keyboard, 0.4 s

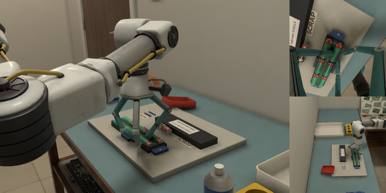R -29 359 661, -1 100 0, -90 -1 -43, 27, tips 0 -20 167, 17 10 167, -17 11 168. Base. Camera 372, -2 31 95, 100 5 0

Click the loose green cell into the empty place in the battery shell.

> d14 r10 w4 i2 q4 l4 thumb 0 0 1
